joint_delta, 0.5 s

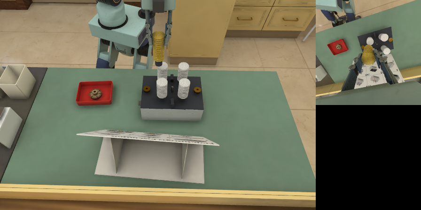R joints 5 20 75 93 -19 83 51, 281 351 363, 0 -1 -100, -36 93 -1, 39. Torso joints 348. Camera 838 584 858, -51 -22 -83, -39 92 0

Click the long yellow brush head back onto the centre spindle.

R342602423478411456593488
